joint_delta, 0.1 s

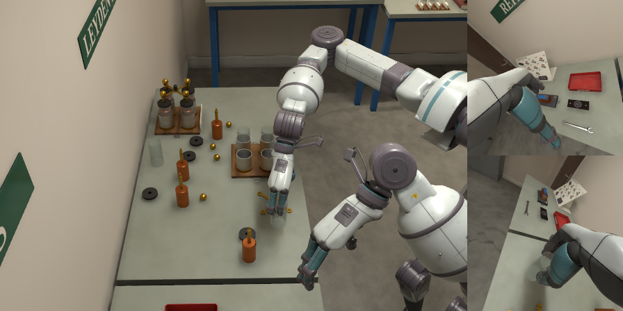R joints 86 94 -62 127 85 -47 5, 565 -395 140, 1 1 -100, 86 51 1, 43, tips 22 26 153, 30 89 154, 6 89 154. L joints 112 16 -49 97 46 -113 55, 778 -31 401, 0 0 -100, -100 0 0, 119, tips 22 14 152, 30 -130 154, 6 -130 154. Torso joints 394. Base. Camera 1322 352 1243, -46 -60 -65, -79 62 -1

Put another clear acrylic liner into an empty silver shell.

R559558451475599502390485t501517497i499490498m500494498 B500500500
